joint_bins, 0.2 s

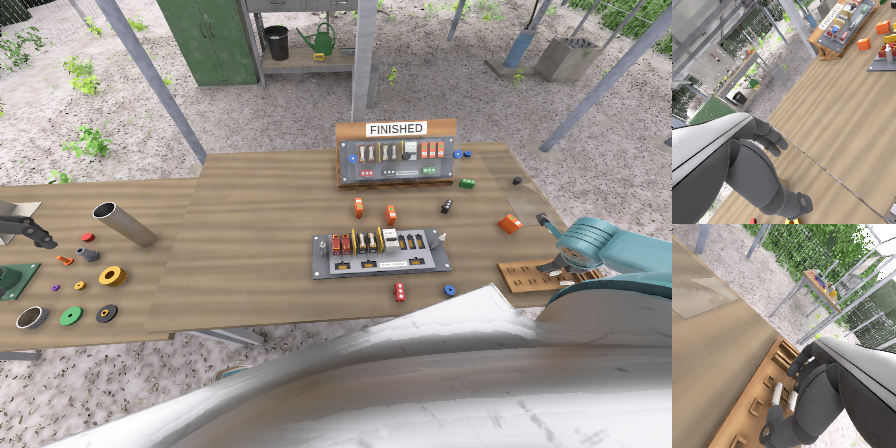R joints 111 118 -144 110 28 -75 125, 141 -638 31, -1 -3 -100, -27 -96 3, 29, tips 16 17 107, 16 77 108, 6 43 74. L joints 62 99 -58 119 101 -50 -11, 388 401 263, 1 0 -100, -87 50 -1, 66, tips 15 -6 124, 21 -88 125, 4 -87 125. Torso joints 384. Base. Head -18 57. Camera 111 -22 587, 52 -17 -84, -31 -95 0

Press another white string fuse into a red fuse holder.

124 135 126 129 114 144 116 77 128 128 128 128 128 128 128 128 128 128 128 128 128 128 128 128 176 128 128 128 128 128 128 128 128 128 128 128 128 128 128 128
